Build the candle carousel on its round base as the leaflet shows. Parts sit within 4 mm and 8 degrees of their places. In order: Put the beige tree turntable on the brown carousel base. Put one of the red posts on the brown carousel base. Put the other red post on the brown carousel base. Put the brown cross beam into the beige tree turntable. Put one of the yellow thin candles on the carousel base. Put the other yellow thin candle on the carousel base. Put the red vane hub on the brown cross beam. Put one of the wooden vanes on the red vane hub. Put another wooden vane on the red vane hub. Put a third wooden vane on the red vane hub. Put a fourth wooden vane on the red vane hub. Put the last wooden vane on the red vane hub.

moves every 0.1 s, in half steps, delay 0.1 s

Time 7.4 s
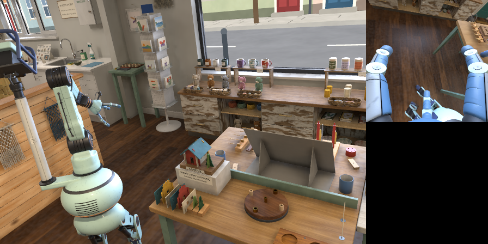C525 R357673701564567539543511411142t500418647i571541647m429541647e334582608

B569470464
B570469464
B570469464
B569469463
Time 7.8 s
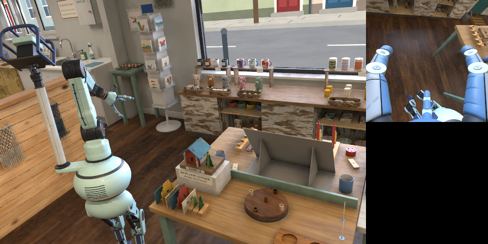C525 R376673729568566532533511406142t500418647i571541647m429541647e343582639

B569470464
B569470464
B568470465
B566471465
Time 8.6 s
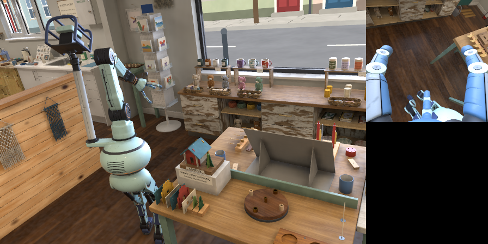C525 R420673775573566517514511402142t500418647i571541647m429541647e371582696

B561473468
B559474469
B556476471
B554477472
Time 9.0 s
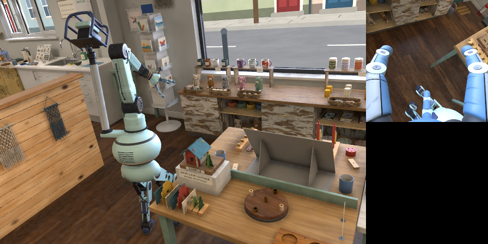C525 R444673793574567510504511401142t500418647i571541647m429541647e387582720

B553477472
B551478473
B548479475
B546480476
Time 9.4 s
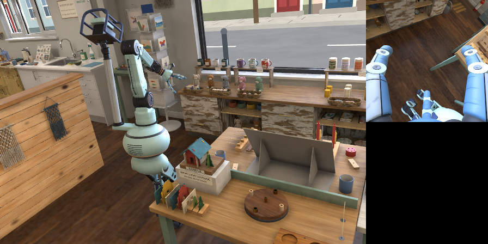C525 R469673809575567503494511401142t500418647i571541647m429541647e403582738

B544482477
B541483479
B538484481
B534486482
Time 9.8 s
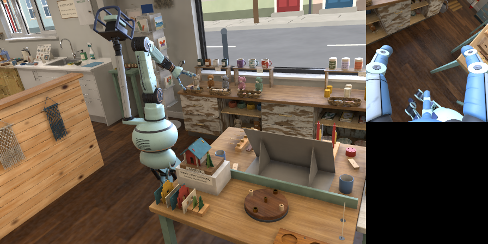C525 R488673819575567498487511401142t500418647i571541647m429541647e417582753

B531487484
B529488485
B525489487
B522491488
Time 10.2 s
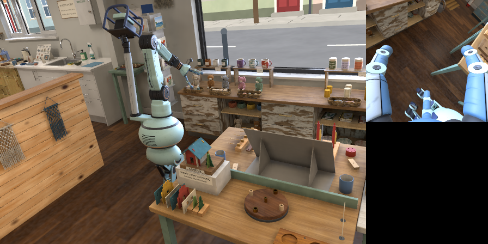C525 R502673825574566494482511402142t500418647i571541647m429541647e428582763

B519492490
B516494492
B512495494
B509496495
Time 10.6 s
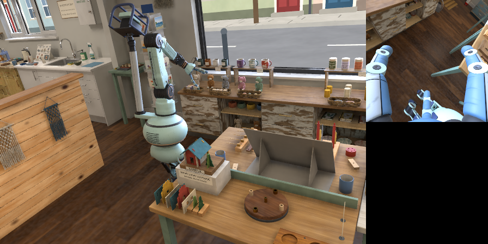C525 R511673829574567492479511403142t500418647i571541647m429541647e435582769

B506498497
hold
hold
hold
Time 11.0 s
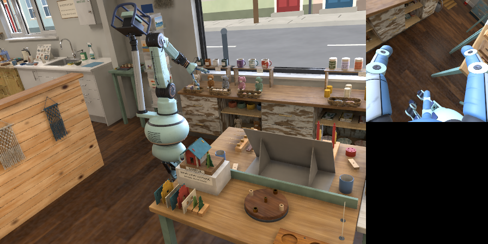C525 R514673830574567491478511403142t500418647i571541647m429541647e437582771

hold
hold
hold
hold
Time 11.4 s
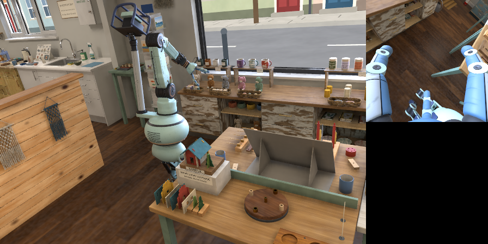C525 R514673830574566491478511403142t500418647i571541647m429541647e437582771

hold
B501500499
B504498496
B509497491
B514495486
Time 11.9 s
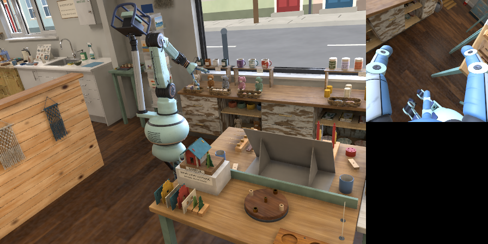C525 R515673830574566490478511403142t500418647i571541647m429541647e438582771

B518493482
B522491478
B526489473
B531488468
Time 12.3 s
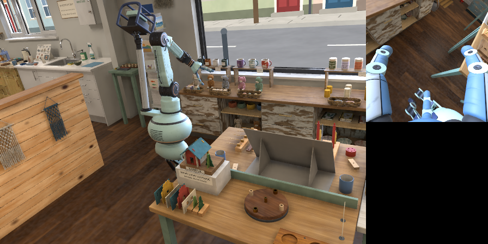C525 R525673831573566486472511405142t500418647i571541647m429541647e444582776

B535486464
B538484461
B542482456
B546481453
